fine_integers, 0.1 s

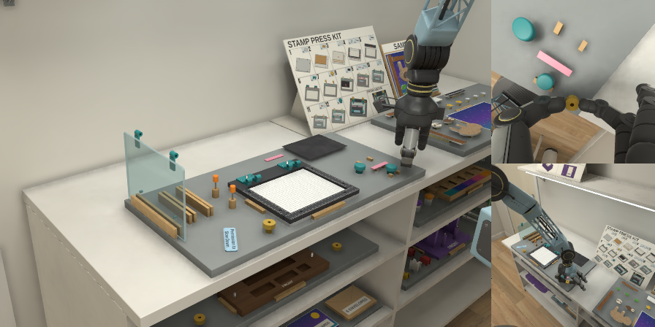R 653 -61 891, 0 0 -100, 73 -68 0, 20, tips 0 -24 158, 30 114 165, 0 19 160, -30 111 168. Base. Camera -283 802 1439, 83 -37 -43, -39 -92 3
65280,-6068,89065,-28780,-12549,18,1965,0,-2425,15790,3034,11396,16540,0,1870,16019,-3034,11055,16766,0,0,0

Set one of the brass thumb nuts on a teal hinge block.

65934,-3876,91050,-28557,-13049,20,465,0,-2267,15707,3034,11063,16785,0,1543,15895,-3034,11072,16783,7,0,-3
